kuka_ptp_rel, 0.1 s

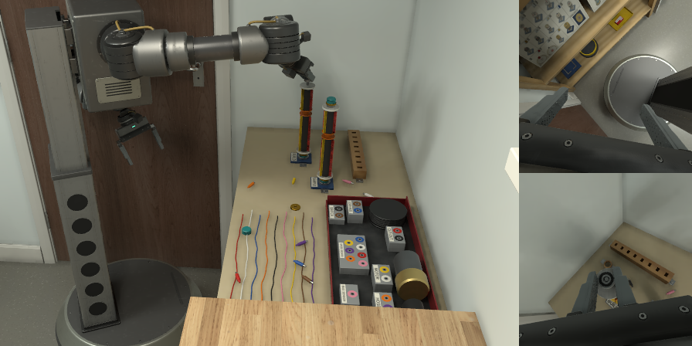R joints 96 22 -102 99 -47 -32 -47, 663 -51 1089, 66 32 -68, 44 -90 0, 24. L joints -29 28 -68 136 56 -60 105, 132 105 808, 30 -34 -89, -95 -18 -25, 110. Torso joints 819. Base. Camera -95 -1647 1814, 30 79 -53, 94 -34 1

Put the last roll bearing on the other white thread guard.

R: PTP_REL {A1 0.11, A2 0.08, A3 0.05, A4 0.43, A5 -0.21, A6 -0.22, A7 0.31}
R: GRIP(39.4)
L: PTP_REL {A1 -0.30, A2 -0.08, A3 0.03, A4 0.03, A5 0.16, A6 0.30, A7 -0.35}
